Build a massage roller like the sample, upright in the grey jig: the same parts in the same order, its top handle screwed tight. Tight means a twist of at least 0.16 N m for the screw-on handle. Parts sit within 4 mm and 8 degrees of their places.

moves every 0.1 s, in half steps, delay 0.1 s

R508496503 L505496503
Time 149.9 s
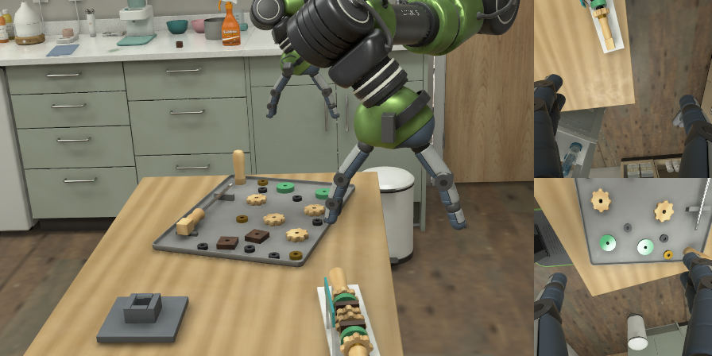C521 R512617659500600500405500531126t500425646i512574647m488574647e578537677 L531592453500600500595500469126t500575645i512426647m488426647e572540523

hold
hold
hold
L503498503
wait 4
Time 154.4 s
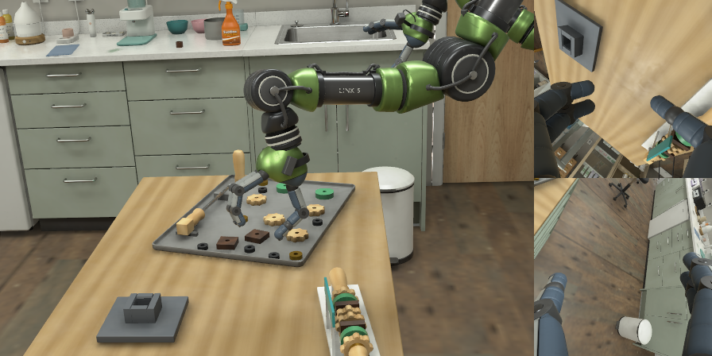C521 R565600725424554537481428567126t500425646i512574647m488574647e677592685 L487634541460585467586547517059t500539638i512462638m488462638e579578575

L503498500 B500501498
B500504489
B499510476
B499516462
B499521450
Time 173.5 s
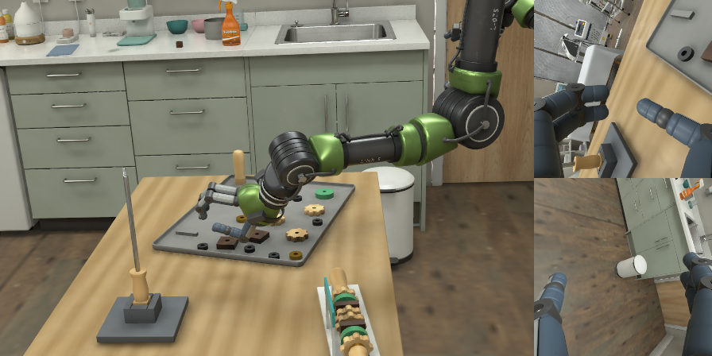C521 R613610736455554571519428567126t500425646i512574647m488574647e687602644 L462644574412537530544588520027t500523629i512478631m488478631e585602581

L510500542468532494500
L510500542468532494500
L512500543468534494500
L513500542469534493500
L512500543469534493500
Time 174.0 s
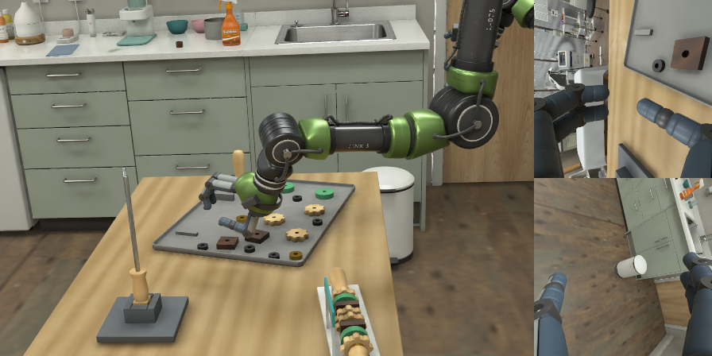C521 R613610736455554571519428567126t500425646i512574647m488574647e687602644 L464645584423550540549586487027t500523629i512478631m488478631e583602581

L512500543469534493500
L512500543469534493500
L512500543469534493500
L512500543469534490500
L513500545469532490500
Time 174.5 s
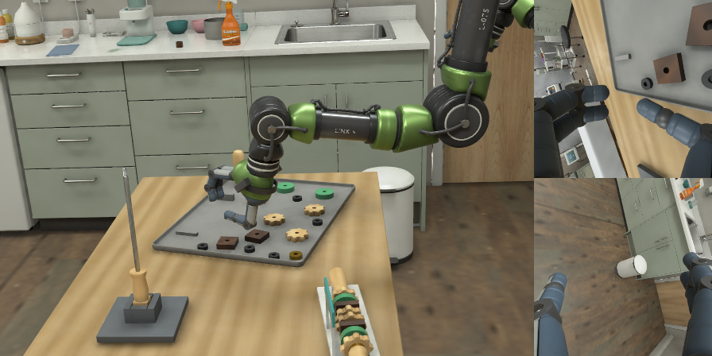C521 R613610736455554571519428567126t500425646i512574647m488574647e687602644 L467646594438564545545577454027t500523629i512478631m488478631e580602583

L513500545469532490500
L511500546469532490500
L511500546470534487500
L513500547470532487500
L513500547470532487500
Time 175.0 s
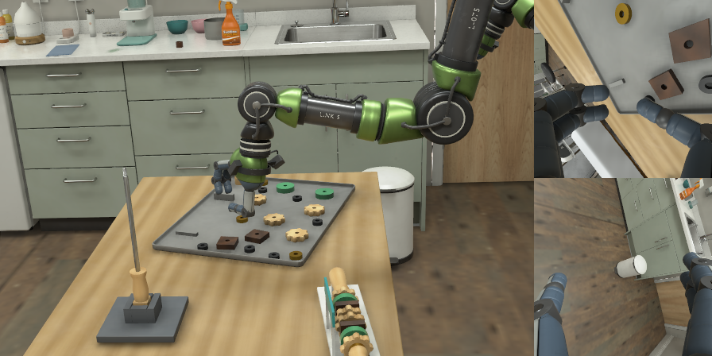C521 R613610736455554571519428567126t500425646i512574647m488574647e687602644 L470647604455579542536559428027t500523629i512478631m488478631e574601586

L513500547468532485500
L510500547467530484500
L510500545467528484500
L509502540467528481500
L508500533467526481500
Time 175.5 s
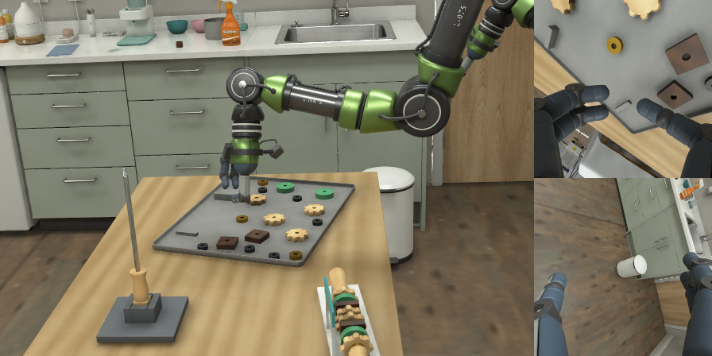C521 R613610736455554571519428567126t500425646i512574647m488574647e687602644 L472648615475593527521533408027t500523629i512478631m488478631e564597593

L506500524467526478500
L504502520469524477500
L503502516469524477500
L507516526473520479500
L512540543480514486500
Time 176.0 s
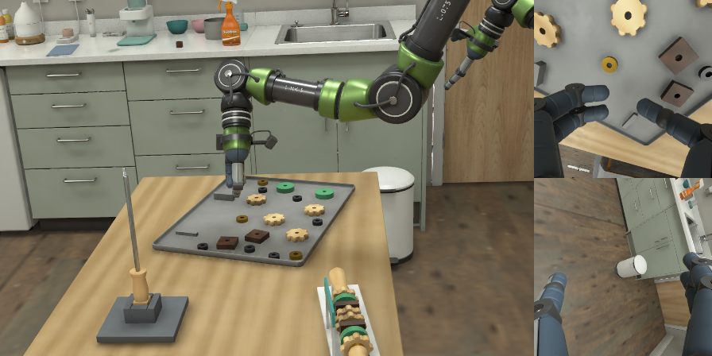C521 R613610736455554571519428567126t500425646i512574647m488574647e687602643 L473649619493599509507509401027t500523629i512478631m488478631e556593600

L514560546
L512564535496504498500
L507550517
L504526504
hold
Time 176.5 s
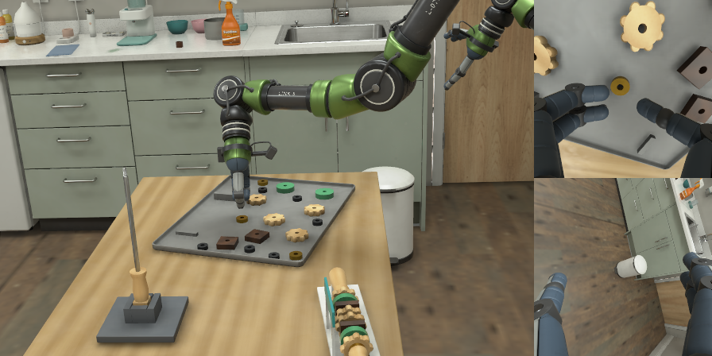C521 R613610736455554571519428567126t500425646i512574647m488574647e687602643 L475660627500600499500499400027t500523629i512478631m488478631e551589606

hold
hold
L501504501500506500500
L501512501500510500500
L501524501500512500500
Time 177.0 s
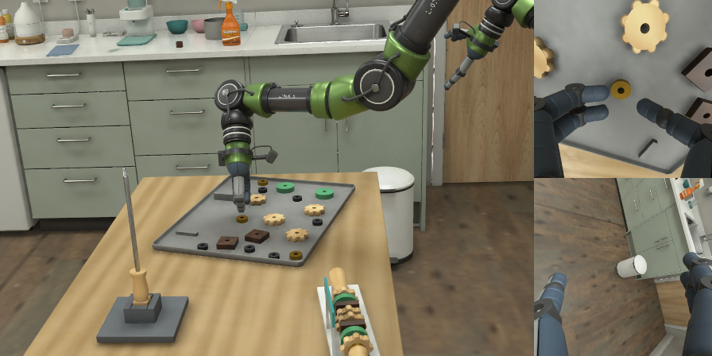C521 R613610736455554571519428567126t500425646i512574647m488574647e687602643 L475661627500600500500500400027t500523629i512478631m488478631e551589606

L500532500
L501534499
L501532499t500496500i500504500m500504500
L503522500t500495500i500505500m500505500
L503512500i500505500m500505500
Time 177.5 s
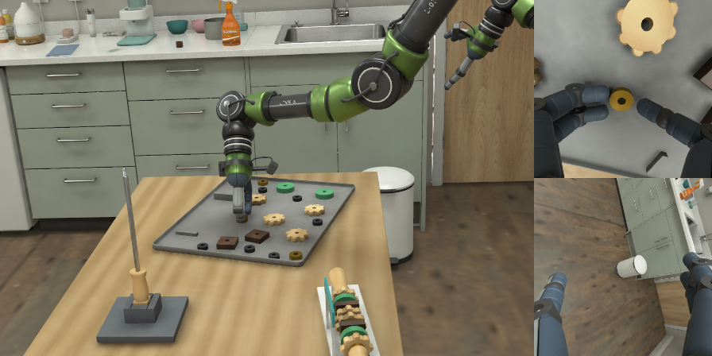C521 R613610736455554571519428567126t500425646i512574647m488574647e687602643 L475668627500600500494500400026t500522629i512479631m488479631e550589607

Lt500496501i500505500m500505500
L503504500501502499500t500501501i500505500m500505500
Lt500499500i500501499m500501499
Lt500498498i500502498m500502498
Lt500495498i500503498m500503498
